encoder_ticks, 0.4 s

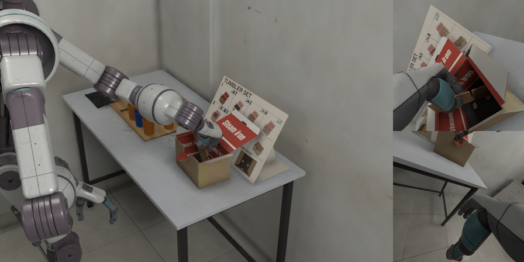R joints 3 53 -76 129 -31 -87 112, 171 -190 685, 0 1 -100, 91 -42 0, 97, tips 22 -1 153, 30 117 154, 6 117 154. L joints 55 -1 -72 80 1 -106 60, 632 -146 840, -9 42 -90, -99 -12 4, 0, tips 21 -47 153, 34 -64 155, 8 -67 154. Torso joints 555. Base. Camera -42 -1665 1926, 33 79 -52, 92 -40 -1
2085,2652,1179,3510,1693,1057,3318,97,22,-1,153,30,117,154,6,117,154,2674,2041,1232,2954,2055,840,2730,0,21,-47,153,34,-64,155,8,-67,154,555,0,0,2048

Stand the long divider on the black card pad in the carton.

2085,2652,1179,3510,1693,1056,3317,98,22,-1,153,30,116,155,6,117,154,2673,2061,1260,3017,2060,826,2734,0,23,-60,149,32,-57,152,8,-61,151,555,0,0,2048
